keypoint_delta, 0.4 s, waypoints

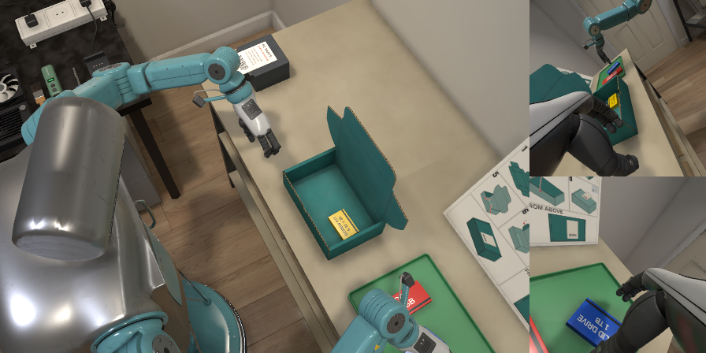R 268 1136 180, 10 99 13, 77 1 -64, 88, tips 15 -5 125, 21 98 125, 4 98 126. L -74 1096 657, 7 99 -8, -67 11 73, 48, tips 15 -16 124, 21 -78 125, 4 -78 125. Base. Camera 1209, -5 89 46, 100 6 0

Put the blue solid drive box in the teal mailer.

R502509495507501498497499499t500500500i500500500m500500500 L500500500498500504504499497t500500500i499499501m500499501 B500500500
